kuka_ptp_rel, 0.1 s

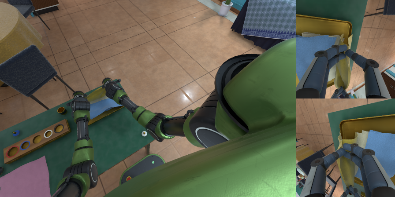R joints -16 17 70 -38 -25 -139, 719 -89 90, 47 0 -88, -88 0 -47, 0, tips 0 -9 141, 12 2 144, -12 0 145. L joints -14 16 71 -35 -24 -142, 718 102 90, 47 0 -88, 88 0 47, 0, tips 0 8 143, 12 -5 144, -12 -5 145. Torso joints 713. Base. Head -32 60. Camera 91 -35 902, 42 -27 -87, -53 -85 0

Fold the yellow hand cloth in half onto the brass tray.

R: PTP_REL {A1 -0.24, A2 -1.29, A3 0.97, A4 -0.81, A5 0.09, A6 0.91}
L: PTP_REL {A1 -0.26, A2 -1.24, A3 0.87, A4 -0.97, A5 0.14, A6 1.07}
